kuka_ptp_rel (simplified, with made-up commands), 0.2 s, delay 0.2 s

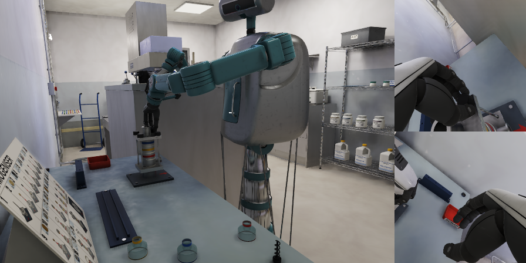R joints 68 60 -53 133 59 -92 59, 418 -231 343, 0 0 -100, 100 8 0, 38, tips 14 20 124, 24 73 125, 7 73 125. L joints 75 14 -86 89 64 -54 15, 456 -76 207, 0 1 -100, -45 89 1, 16, tips 17 -31 124, 23 -63 125, 6 -62 125. Torso joints 449. Base. Camera 490 1068 393, -20 -96 -18, -98 21 -3

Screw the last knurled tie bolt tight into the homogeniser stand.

R: PTP_REL {A1 0.05, A2 -0.01, A3 0.02, A4 0.18, A5 0.01, A6 -0.13, A7 0.14}
L: PTP_REL {A1 0.33, A2 1.11, A3 -1.17, A4 2.94, A5 -3.88, A6 1.88, A7 7.69}
L: GRIP(21.1)
L: SET_thumb({thumb_x -0.3, thumb_y 1.3, thumb_z 0.0})
L: SET_index({index_x -0.1, index_y -1.7, index_z 0.2})
L: SET_middle({middle_x 0.0, middle_y -2.0, middle_z 0.3})
